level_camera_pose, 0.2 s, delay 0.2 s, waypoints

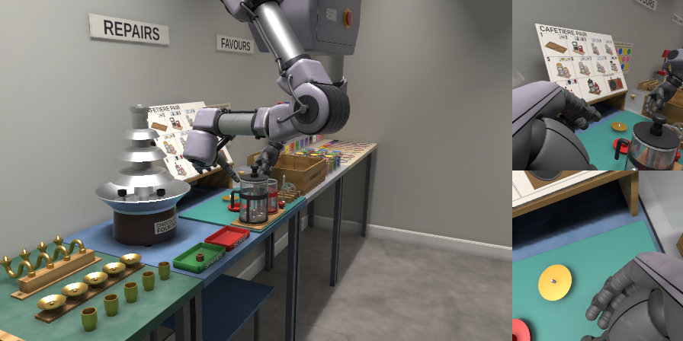R 17 405 1645, -18 62 -77, -51 61 61, 15, tips 15 32 124, 22 62 125, 5 62 125, -11 40 66, -27 38 59. L -84 271 1163, 48 68 55, 56 25 -79, 96, tips 15 10 124, 26 -103 125, 5 -104 125, -16 -104 121, -39 -101 104. Base. Camera 513, 0 23 97, 100 -1 0
R504601661482562423449561561015t500500500i500500500m500500500r500500500l500500500 L479568541548568555556525421096t500500500i500500500m500500500r500500500l500500500 B500500500

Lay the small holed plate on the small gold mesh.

R508600661495569428429548552015 Li500499500l499500500
